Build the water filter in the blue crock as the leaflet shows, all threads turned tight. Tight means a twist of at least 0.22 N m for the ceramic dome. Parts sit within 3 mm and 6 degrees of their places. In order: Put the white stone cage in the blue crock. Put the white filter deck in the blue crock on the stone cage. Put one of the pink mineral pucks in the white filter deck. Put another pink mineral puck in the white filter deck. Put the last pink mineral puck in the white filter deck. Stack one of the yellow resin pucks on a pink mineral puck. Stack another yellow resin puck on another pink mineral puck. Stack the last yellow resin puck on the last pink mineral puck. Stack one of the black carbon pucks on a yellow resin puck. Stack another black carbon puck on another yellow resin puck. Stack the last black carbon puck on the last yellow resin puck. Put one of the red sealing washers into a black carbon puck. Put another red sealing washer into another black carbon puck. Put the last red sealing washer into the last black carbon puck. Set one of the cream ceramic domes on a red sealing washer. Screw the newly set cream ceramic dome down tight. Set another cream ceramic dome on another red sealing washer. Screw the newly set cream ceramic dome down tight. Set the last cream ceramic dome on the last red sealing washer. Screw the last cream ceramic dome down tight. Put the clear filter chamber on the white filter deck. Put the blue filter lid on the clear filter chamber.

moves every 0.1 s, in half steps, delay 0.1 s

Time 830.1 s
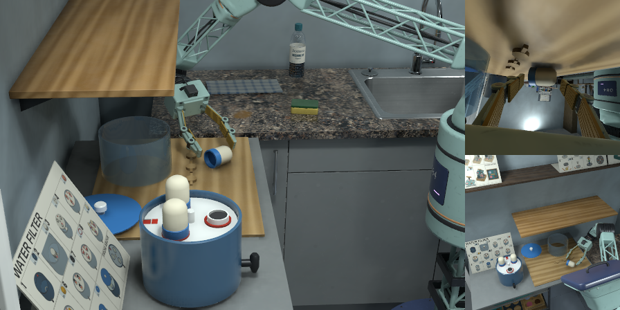C526 R488719722545541421587499549103e532605758

R516502529510540505500
R523498522514550505475
R527490516518556505500
R527486512520558503489
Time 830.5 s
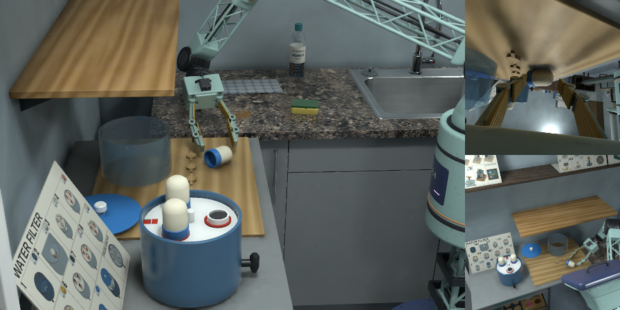C526 R491719727521547414597500523083e542589768

R529482510522558500500
R531482510522558498500
R531482510522556494500
R531486510521554491500
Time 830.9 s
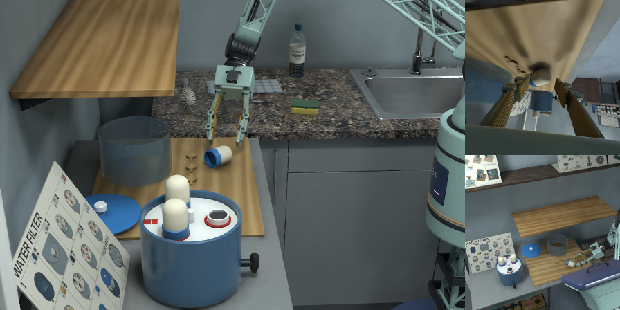C526 R497716730482557420597500478072e559562771

R530488508517548491500
R527490510515542491500
R524490508511532491500
R524490506509524493500
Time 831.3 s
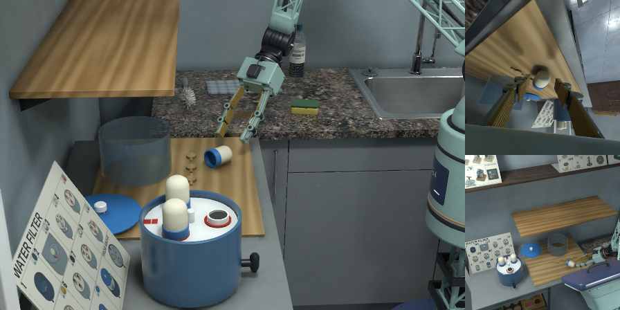C526 R502714732459566437584500445072e571544765

R518494503506516494500
R514496495504508496500
R501504490502504498500
R491508487
